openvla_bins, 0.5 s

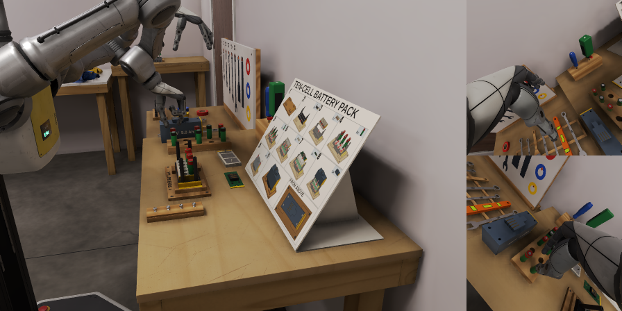R -202 -112 1256, 2 94 35, 87 -19 46, 14, tips 15 29 134, 16 72 135, 7 47 80, -11 43 71. L -148 -393 1355, 2 93 36, -98 9 -19, 104, tips 9 10 133, 25 -112 135, 6 -113 135, -11 -113 131. Base. Camera 448, -2 -93 -36

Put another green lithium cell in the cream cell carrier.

123 126 145 129 123 127 33 128 128 128 128 128 128 128 128 128 128 128 128 128 128 128 128 128 128 255 128 128 128 128 128 128 128 128 128 128 128 128 128 128 128
